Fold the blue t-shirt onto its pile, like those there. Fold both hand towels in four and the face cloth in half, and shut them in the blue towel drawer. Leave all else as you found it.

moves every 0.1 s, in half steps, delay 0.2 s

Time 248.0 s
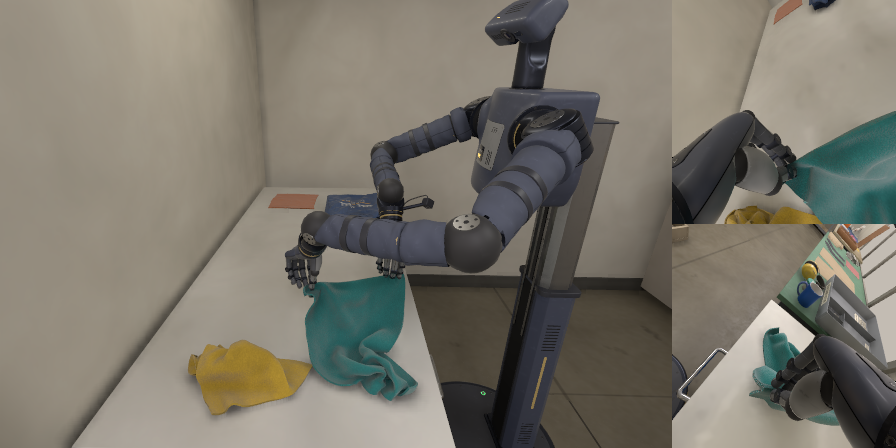C522 R540620469500600503499503400000t516534624i522548625m503547625r487547622l472549609e541564571 L483620458500600503538502408000t515466624i521451625m505452625r487453622l473451609e553562387

R504442513504502499500 L498440526504512501500
R504438513504502499500 L498438526504512501500e482478509
R504436515504500501500 L498436526504512501500e480472509
R504434515504500501500 L498434526504514501500
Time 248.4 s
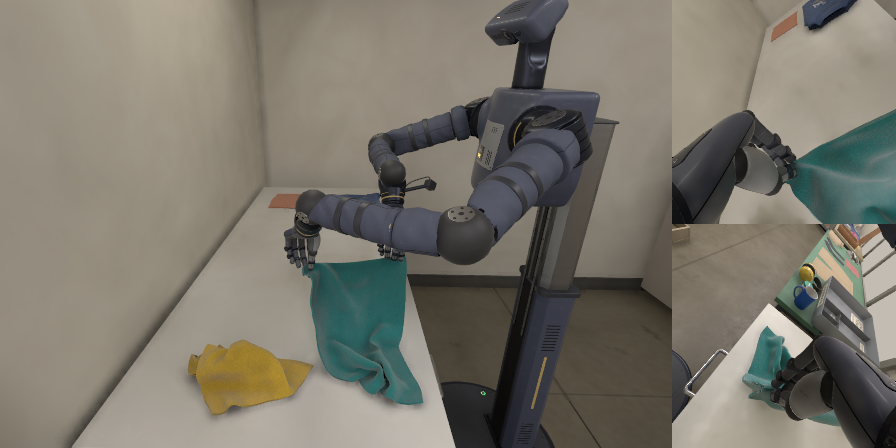C522 R541608471500600505498505400000t516534624i522548625m503547625r487547622l472549609e539557573 L483608464500600506531505405000t515466624i521451625m505452625r487453622l473451609e550558389

R504432515506500499500 L500432528504514501500
R503428517506502499500e489448504 L499428530504514501500
R503428519506502499500e491446507 L499426532506514501500
R503426519506500499500e493448505 L499424534506514501500
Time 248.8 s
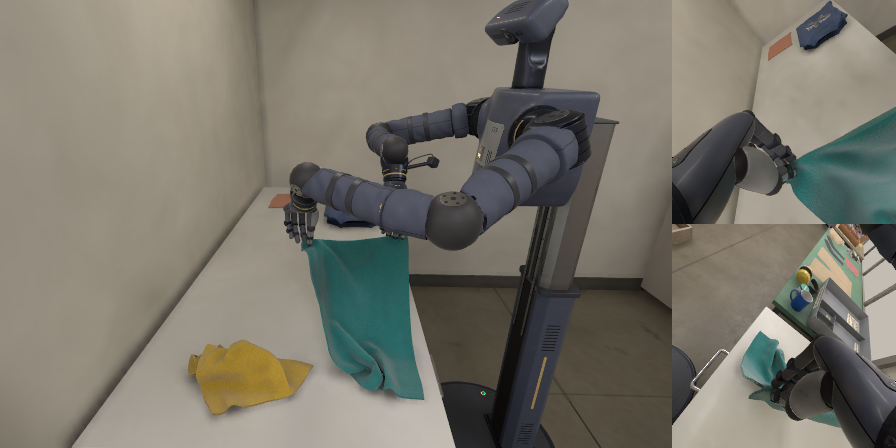C522 R542593475500600509498509400000t516534624i522548625m503547625r487547622l472549609e537547574 L483593470500600509521508403000t515466624i521450625m505452625r487453622l473451609e545553392

R505424519506500499500 L501424535506514501500
R505424519506502501500 L501424535506516501500
R505424519506502501500 L501424535506516501500
R503424519506500499500 L499426534506514501500
